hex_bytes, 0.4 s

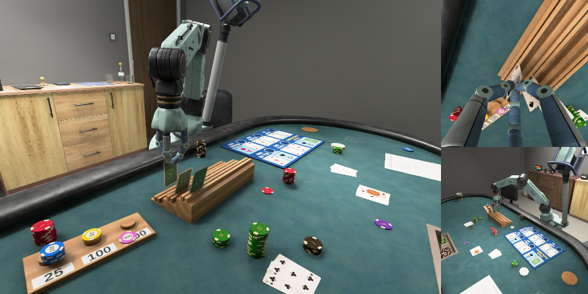R -126 266 592, 0 100 1, 84 1 -54, 1, tips 0 -8 147, 7 5 146, -7 5 147. Base. Camera 1148, 2 35 94, 100 -5 0

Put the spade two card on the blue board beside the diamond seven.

BE190062D86E8393B4FFF800800800800800800800800800800800800
